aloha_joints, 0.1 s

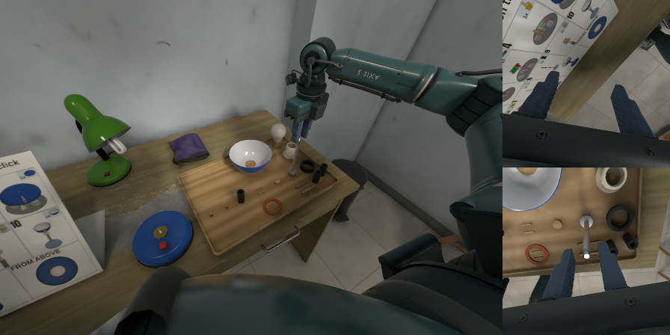R joints 91 60 -86 95 -89 95 -161, 480 -332 172, 1 0 -100, 27 -96 0, 28. L joints 115 73 -88 108 105 -111 -20, 381 361 300, 1 0 -100, -86 -52 -1, 64. Torso joints 321. Base. Head -22 45. Camera 105 -30 501, 66 -26 -71, -37 -93 0
[2.006, 1.270, -1.542, 1.893, 1.839, -1.938, -0.351, 0.58, 1.597, 1.047, -1.500, 1.658, -1.555, 1.654, -2.805, 0.26, 0.321, 0.000, 0.000, 0.000, -0.380, 0.784]

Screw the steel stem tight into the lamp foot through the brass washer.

[2.005, 1.271, -1.543, 1.894, 1.838, -1.936, -0.351, 0.58, 1.564, 1.052, -1.567, 1.666, -1.581, 1.561, -2.812, 0.26, 0.322, 0.000, 0.000, 0.000, -0.379, 0.784]
